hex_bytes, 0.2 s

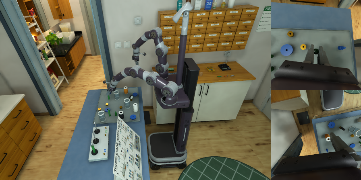R -32 811 1556, 0 100 0, 3 0 -100, 94. L -350 996 1323, -52 85 8, 14 0 99, 17. Base. Camera 1111, -4 59 81, 100 6 0

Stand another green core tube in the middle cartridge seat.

8008008008008008000008A66776C184B814776E42800800800
